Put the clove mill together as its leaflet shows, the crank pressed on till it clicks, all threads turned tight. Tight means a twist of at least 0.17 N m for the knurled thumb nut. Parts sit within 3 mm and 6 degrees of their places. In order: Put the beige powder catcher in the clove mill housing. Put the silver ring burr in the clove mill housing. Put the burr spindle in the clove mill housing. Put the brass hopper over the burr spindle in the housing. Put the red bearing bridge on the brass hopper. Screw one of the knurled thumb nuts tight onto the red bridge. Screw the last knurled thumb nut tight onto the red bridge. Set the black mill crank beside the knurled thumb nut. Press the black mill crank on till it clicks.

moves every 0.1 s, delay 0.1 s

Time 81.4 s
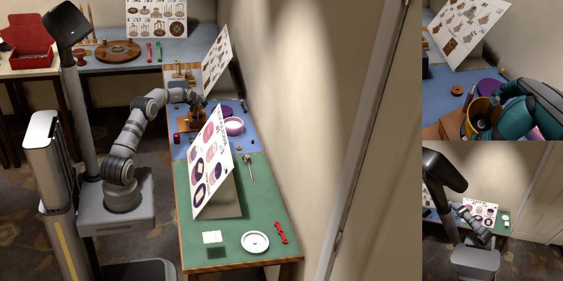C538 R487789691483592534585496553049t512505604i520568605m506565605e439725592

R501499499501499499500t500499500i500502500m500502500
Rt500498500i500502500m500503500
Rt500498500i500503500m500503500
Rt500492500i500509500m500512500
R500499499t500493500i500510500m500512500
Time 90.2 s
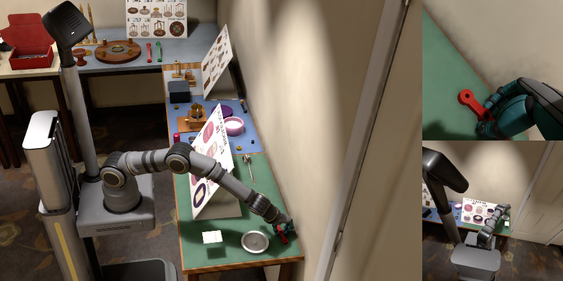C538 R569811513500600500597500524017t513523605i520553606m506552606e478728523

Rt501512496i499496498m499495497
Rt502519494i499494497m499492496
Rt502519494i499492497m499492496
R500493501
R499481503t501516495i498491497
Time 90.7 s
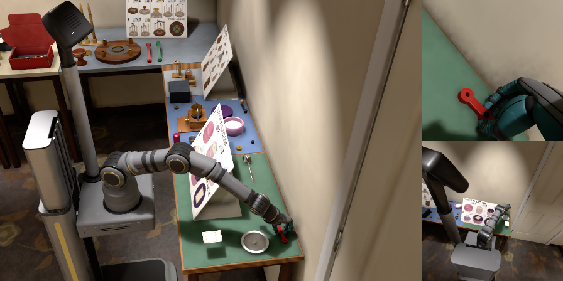C538 R569811513500600500597500524014t513525604i521553605m505551605e478728523

R496466507i498490497
R493453512500501500500e487468517
R490446517500502500500
R488443522500503500500
R485444525500503500500
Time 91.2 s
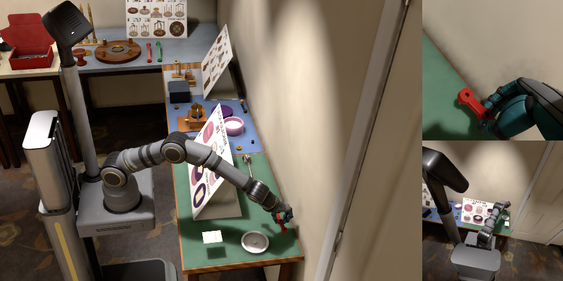C538 R567794518500600500598500522014t513525604i520553605m505551605e472714529

R483446528500503501500
R482449531500503501500
R481452534500503501500
R479456537500503500500
R477460539500503501500
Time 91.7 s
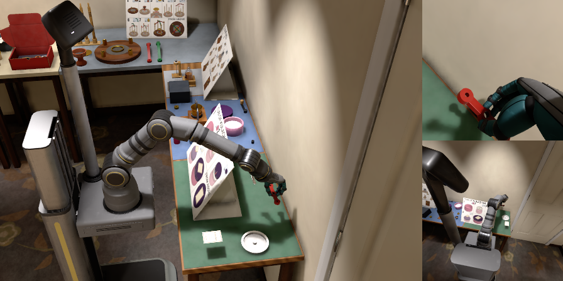C538 R560773530500600500598500518014t513525604i520553605m505551605e462703537

R478467537
R481475532500502501500
R486484522
hold
hold
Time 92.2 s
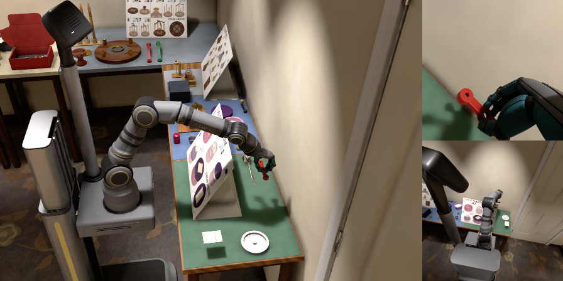C538 R551759546500600500599500514014t513525604i520553605m505551605e449695544

hold
hold
hold
B500501500
Rt502516495i498489496m500494498 B500507502
B500517505
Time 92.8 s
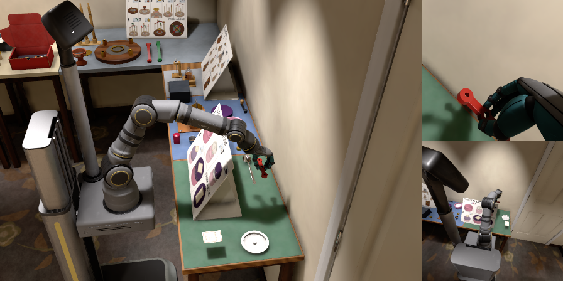C538 R551759547500600500599500514014t513525604i520553605m505551605e449695545

B499530509
B499542513
B498552517
B498559519
B498565520
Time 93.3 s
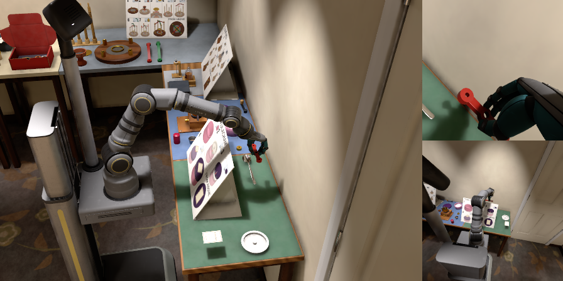C538 R547759572500600500598500519014t513525604i520553605m505551605e446695562

B498568521
B498568521
B498565521
B498560519
B498553517
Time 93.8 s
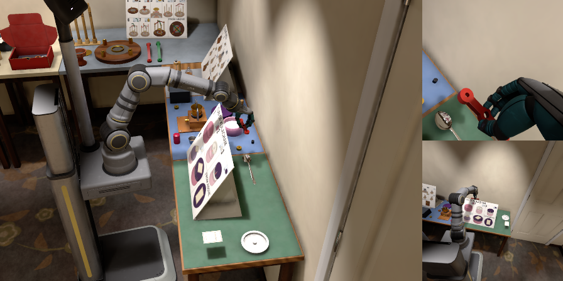C538 R536759620500600500596500526014t513525604i520553605m505551605e436695605

B498544514
B499533510
B500520506
hold
hold
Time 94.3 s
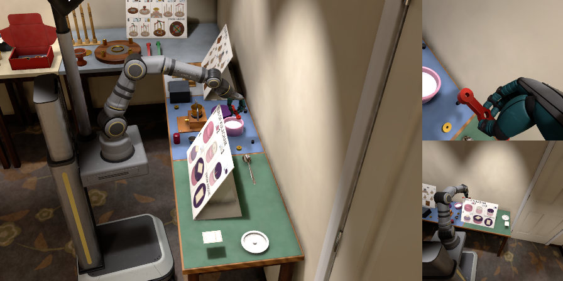C538 R531759639500600500596500529014t513525604i520553605m505551605e431695621

hold
hold
R497499512
R493498524
R485498539500501500500
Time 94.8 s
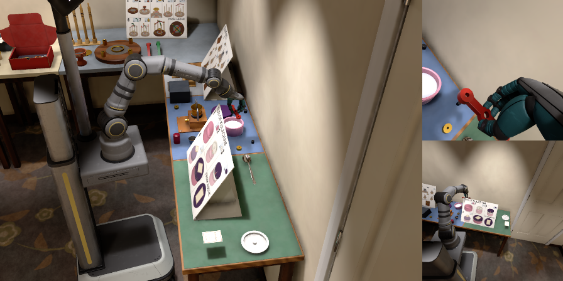C538 R530758641500600500596500529014t513525604i520553605m505551605e430695621

R477499546500503500500
R469501549500506499500
R464503549500508498500
R460505547501509498500
R458507545501509498500
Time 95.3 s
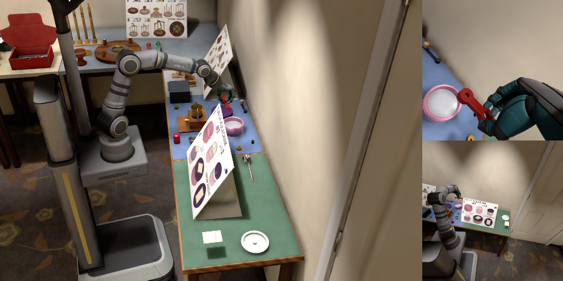C538 R517759663502600500598498521014t513525604i520553605m505551605e421692627

R456509542501507499500t503516495i497488496
R455511541500505499500
R455513539
R456516538
R460519535
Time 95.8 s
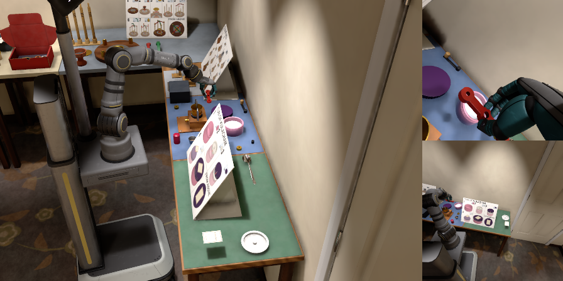C538 R497765681504600500599496514014t514525604i519553605m505550605e411691630

R465522530
R476523521
R486521512
R495514504t501516495i499488496m501496499
hold
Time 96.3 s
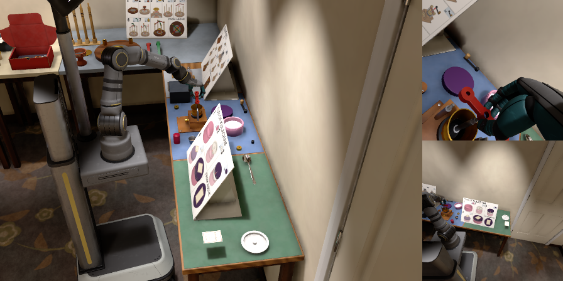C538 R487773690503600500599497514014t514525604i519553605m505550605e409693635

hold
R501500499
hold
hold
R500501499500498500500
R500502499499497499500
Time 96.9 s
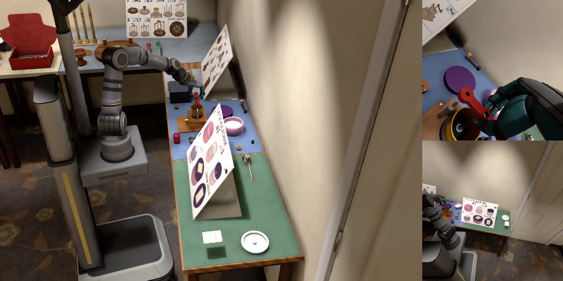C538 R487774691503600500599497514014t513525604i520553605m506551606e409693636

R500504499499497499500
R501505499
R501507499
R501507499
R500507499
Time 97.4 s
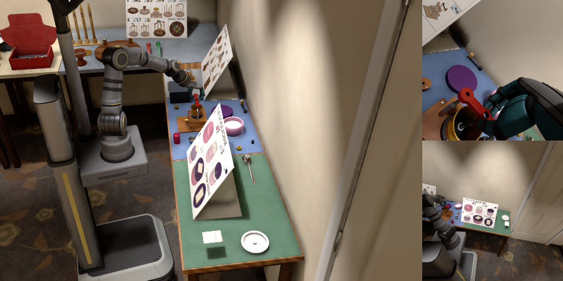C538 R487777690504600499598496517014t513525604i520553605m506551606e409694637

R500506499
R500506499
R501506499
R501505499
R501504499
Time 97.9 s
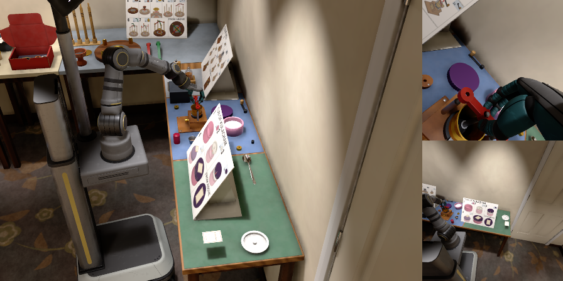C538 R487780690504600499598496517014t513525604i520553605m506551606e409695639

R500503500
R501504500
R501505499
R501506499
R500506499
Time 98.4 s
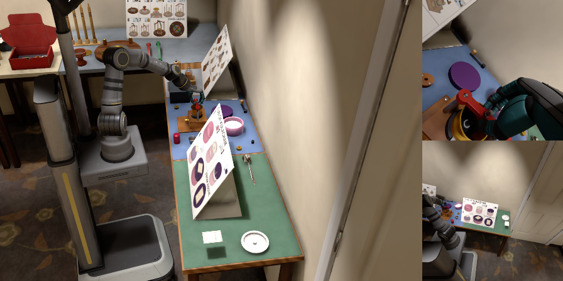C538 R487782690504600499598496517014t513525604i520553605m506551605e409695640

R500506500
R501506499
R501506499
hold
hold
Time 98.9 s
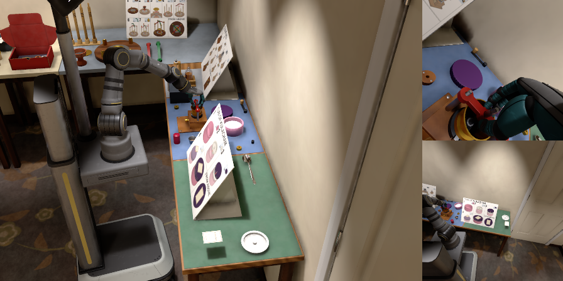C538 R487785690504600499598496517014t513525604i520553605m506550605e409696641

hold
R500500500500501500500t500509498i499493498m500497499
Rt500501500i500499500m500499500
Rt500499500i500501500m500501500
R501501499500499500500t500499500i500502500m500502500
Rt500499500i500502500m500503500
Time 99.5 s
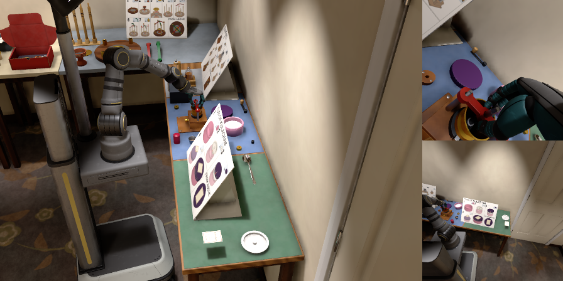C538 R487785690504600499599496516017t513523605i520554606m506552606e409696642

R501500499t500498500i500503500m500503500
Rt500492500i500507500m500510500
R500497499t500494500m500508500
R501489499t500497500
R501479500
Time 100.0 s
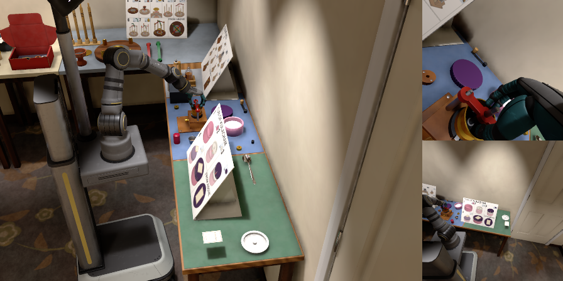C538 R487784690504600499598496517031t513517605i520561606m506561606e409696641

R501473500
R501473500
R501482499
R501491499
hold
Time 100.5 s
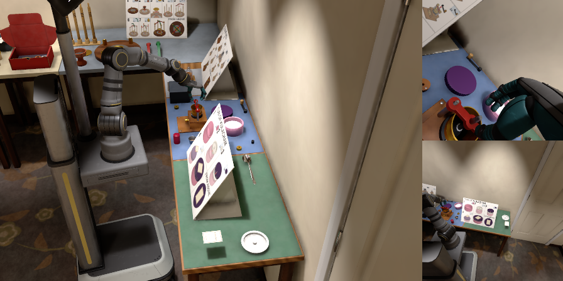C538 R487775690504600499598496517032t513517605i520562606m506562606e409693636

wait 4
R501500499
hold
hold
R508494491500505500500t500498500i500502500m499502500
R517488482500510501500
R529485472500516501500
R537487465500519501500
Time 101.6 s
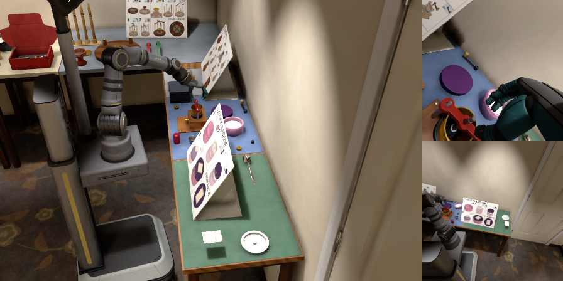C538 R489773688504600499599496512034t512516605i520563606m505563606e409693635

R543492462500522501500e512507511
R546496460501523501500e516511516
R546503460501523501500
R546508460500523500500
R544514460500522500500
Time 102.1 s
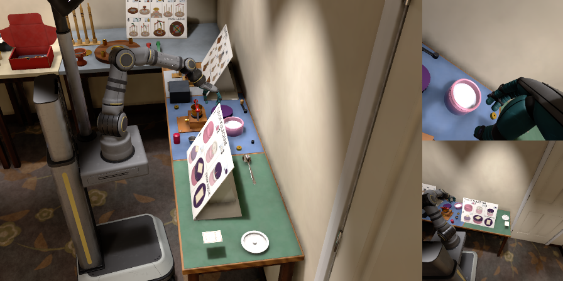C538 R509770670501600499597498476036t512515605i520564606m505563606e418698641

R543519461500523500500
R541524462501522500500
R538529463501523500500
R534534464501522500500
R531538465501523500500
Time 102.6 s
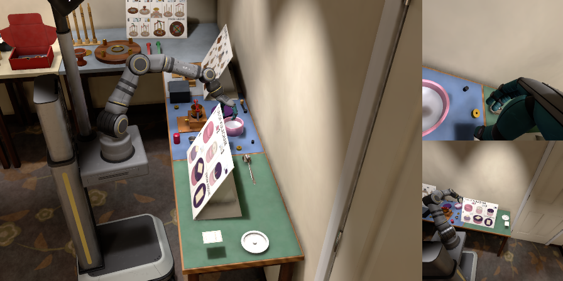C538 R527780653500600499583499444036t512515605i520564606m505563606e433710648

R526542467501522500500
R521543471501520500500
R514539479501515500500
R508533487500509499500
R503520494500504499500
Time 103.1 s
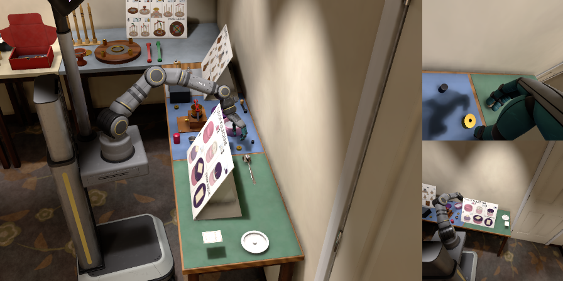C538 R537798640499600500562501422036t512515605i520564606m505563606e446725649

hold
R500501499
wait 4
R500499500
hold
hold
R499509499
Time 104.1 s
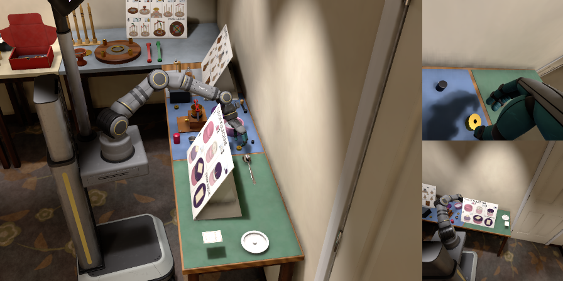C538 R537802640500600500561500421036t512515605i520564606m505563606e446726649

R498519498
R498526498
R499524499
R500515499
hold
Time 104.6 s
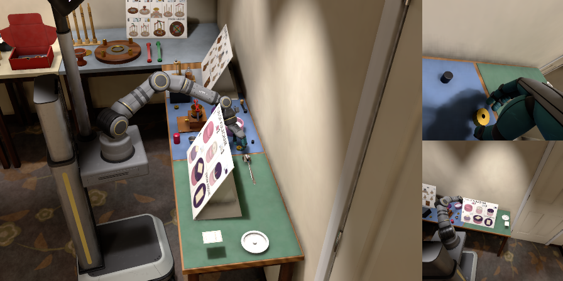C538 R537810639500600500561500421036t512515605i520564606m505563606e448731650

hold
hold
Rt500506500i500494500m500494500
hold
Rt500506500i500494500m500494500
Rt500505500i500494500m500494500
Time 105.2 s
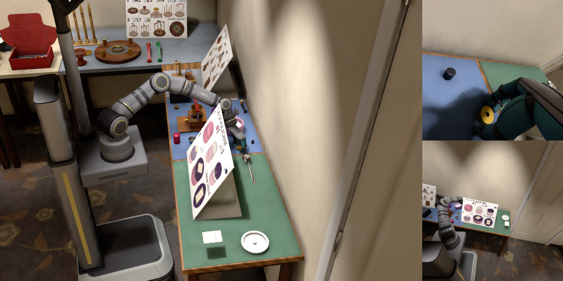C538 R537811639500600500561500421026t513520605i520559606m505558606e448731650

Rt500504500i500494500m500494500
Rt500499500i500493500m500494500
Rt500501499i500497499m500499499
Rt501507498i499497498m500498498
Rt501513497i499497498m500498498
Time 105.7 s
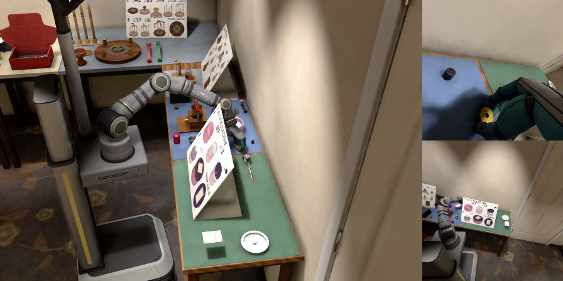C538 R537811639500600500561500421020t512521605i521553606m505553605e448731650

Rt501510498
R499494501500499500500i499495499
R496483504500497500500m500496499
R489470511500492500500
R481461519500486500500
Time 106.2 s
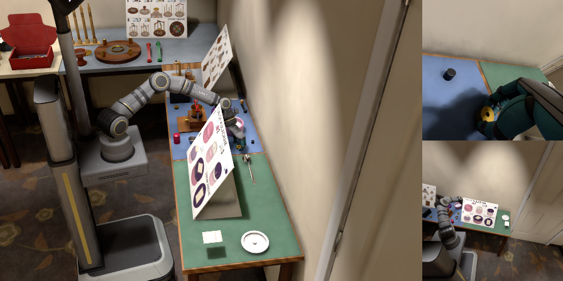C538 R536809640500600500562500422018t513523604i520555606m505553605e447729650

R475456527500481500500t501509498i499494499
R472453532500478500500t501510497i499494498
R471453535500476500500t501511497i499493498m500495498
R470453537500476501500
R470455539500476501500
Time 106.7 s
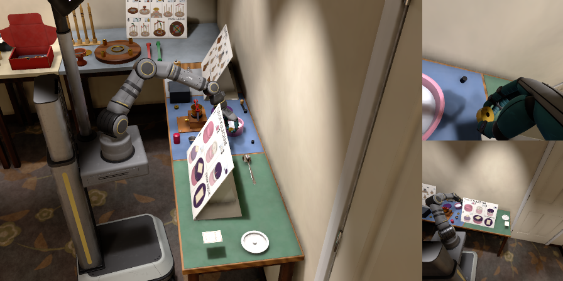C538 R525788653501600500584499445018t513523604i520554606m505553605e429708648

R470457541500477501500
R470460543500476500500
R469464545500476500500
R467470548500476500500
R464476550500477501500
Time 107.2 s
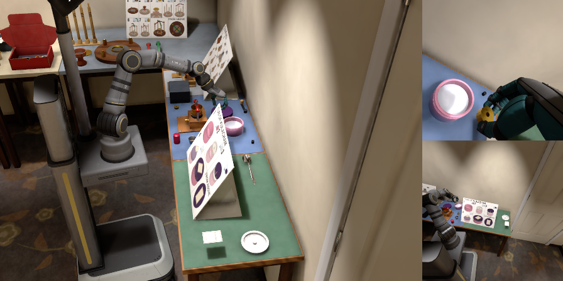C538 R511770673501600500598499479018t513523604i520554606m505553605e418698640

R462486550500477501500
R459498549500477501500
R459511545501477500500
R459521538501477500500
R466527527501481500500
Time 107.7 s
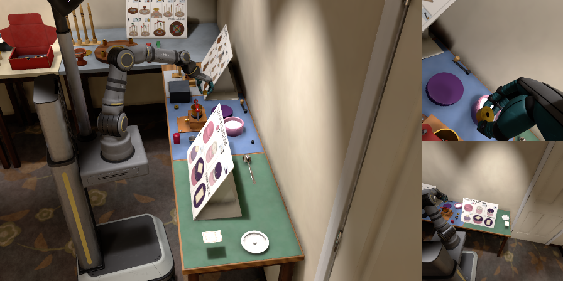C538 R494768695500600500599500515018t513523604i520554606m505553605e412695638

R476528516500487501500
R488522507500493501500
R496513502
hold
hold
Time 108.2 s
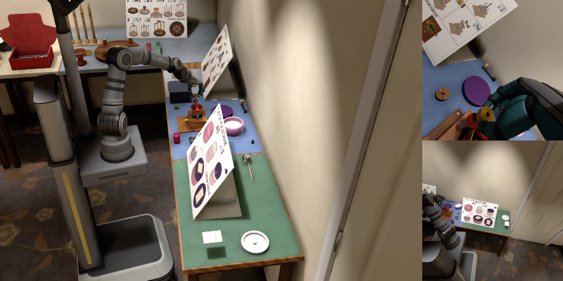C538 R485777701500600500595500530018t513523604i520554606m505553605e412696640

R500499499
hold
R500500499
R500502499501500500500
R500504499
R500505499
R501506499
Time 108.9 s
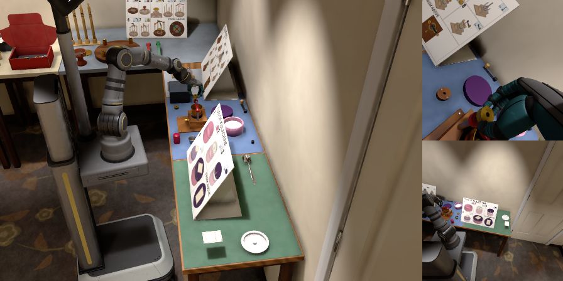C538 R485778701500600501595500530018t513523604i520554606m505553605e412696640

R501506500
R501506500
R500505499
R500504499
hold
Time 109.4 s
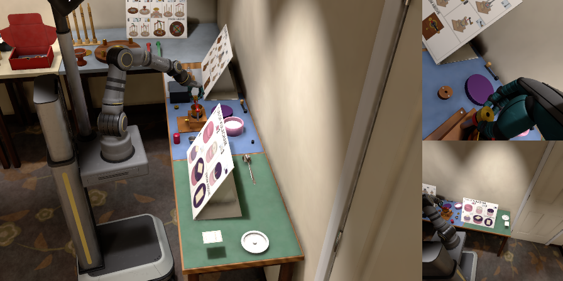C538 R485781701500600501595500530018t512523604i520554606m505553605e412697642

hold
hold
R500500499500501500500t501505499i499497499m500498499
R500500499500502500500t500499500i500501500m500501500
R500500499500501500500
R500500499500499500500t500498500i500501500m500501500
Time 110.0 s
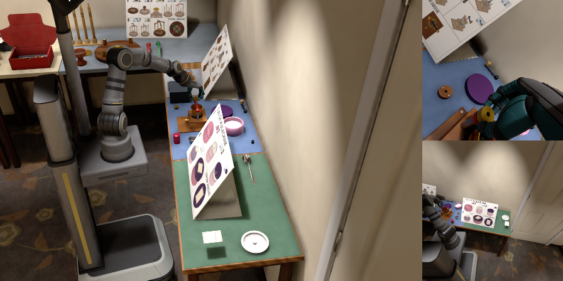C538 R485781701500600501596500529020t512522604i521556606m505555605e411697642

R501501500t500498500i500502500m500502500
R501501499499500500500t500496500i500503500m500503500
R499501493i500505500m500506500
R496500486i500503500m500504500
R493500480
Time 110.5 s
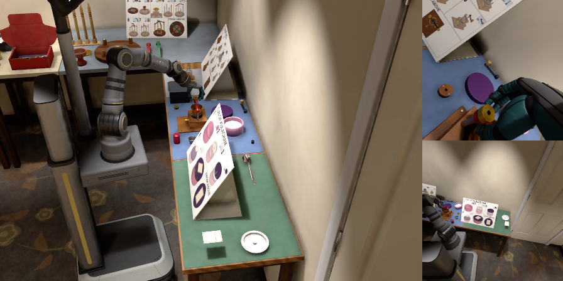C538 R485782700500600500596500530028t512519604i521560606m505559605e411697642

R495499481
R513500491i499496499
R530499507i498494499
R525500530t501500500i499497499
R502500544i500499500
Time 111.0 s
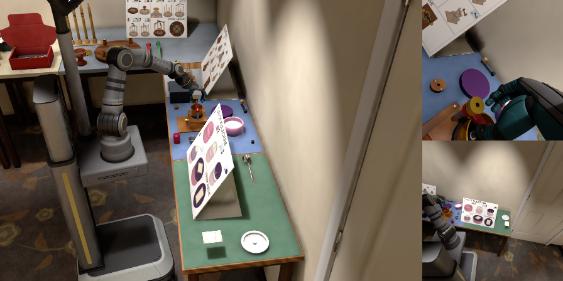C538 R490782699500600500596500529029t512518604i520560605m505560605e414698642

R473500532i500501500
R458499511t511504501
R473499478t516510501
R499499455t504504500
R528500464t500501500
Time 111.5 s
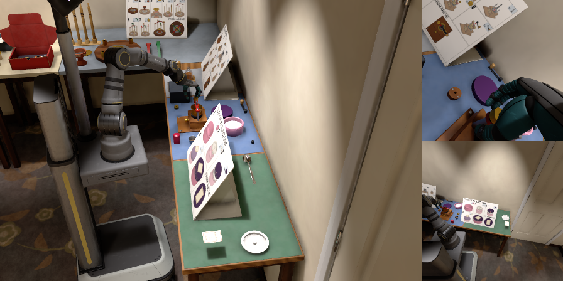C538 R481782701501600501595499531037t515518604i521564606m507571607e409696641

R539501486499501501500t498500500i499496500m498488498
R526500524i498493499m500496499
R502501544i500498500m500499500
R474500533
R459499511t511505501m500501500
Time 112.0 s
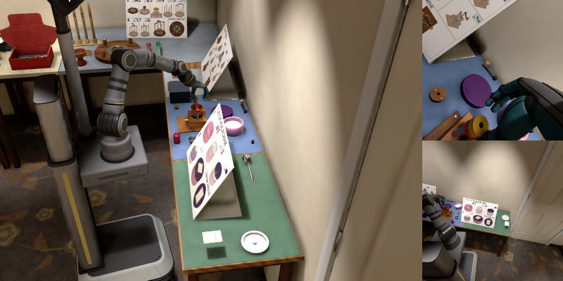C538 R487782705499600500595501530038t501509604i520560605m505560605e414700646

R473499477t515511501
R499499455t504503500
R527500464t500501500m499496499
R540501486t498499500m498487498
R526500523i497492499m500495499
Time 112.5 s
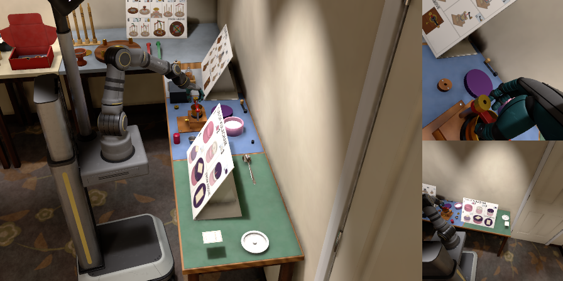C538 R487782696500600500595500530030t513518605i521562606m505561605e413696640

R503500544i499498500m500499500
R474500533m500501500
R459499511t511505500
R473499477t515511501
R499499455t504504500
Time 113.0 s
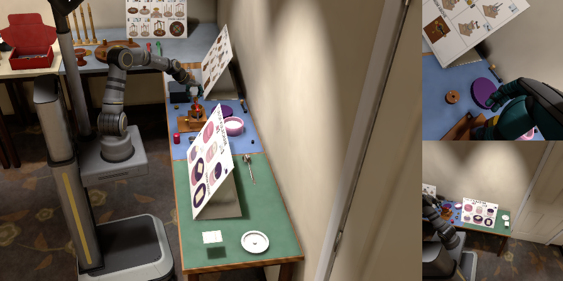C538 R480782704500600501595499530032t513517604i520560606m506564606e409697643

R527500464t500501500
R540501486i499497499m498488498
R526500523t499499500i498493499
R502501544i500499500m500499500
R474500533
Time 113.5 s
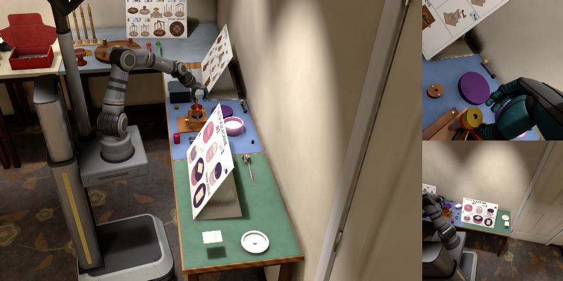C538 R490782702500600499596501530033t503514604i520560605m505560605e415699644

R459499511t511504501
R473499477t514511501
R499499455t504504500
R528500463t500501500
R540501486m497487498
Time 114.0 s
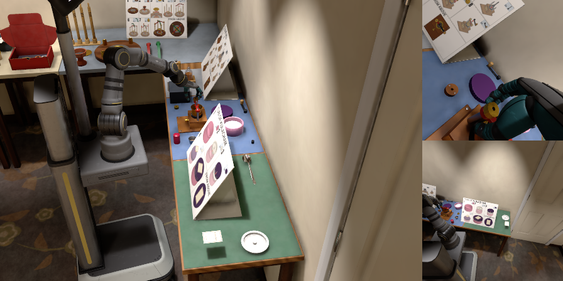C538 R482782699500600501595499531037t514519605i523569606m507568607e409696640

R526500524i498493499m499495499
R502501545m500499500
R474500533m500501500
R459499511
R473499477t515511500
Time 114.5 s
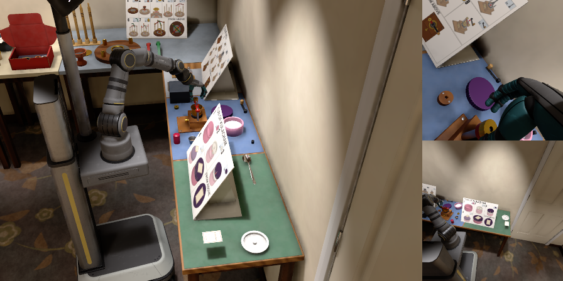C538 R483782706500600500595500530033t510515605i520560605m505560605e411699645

R499499455t504504500
R527500463t500501500
R540501486m498487498
R526500523m500495499
R503501544m500499500
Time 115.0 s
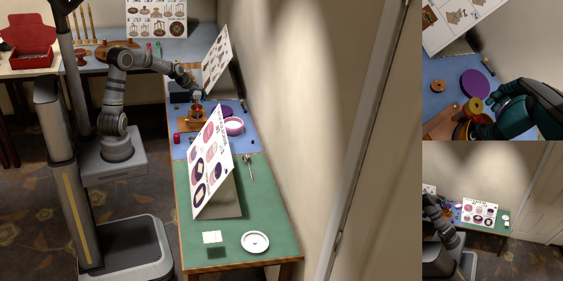C538 R489782697500600500595500530029t513518605i520561605m505560605e413696640

R474500533m500501500
R459499511t511504500
R472499478t516511501
R495499454t504504500
R508500457t500501500
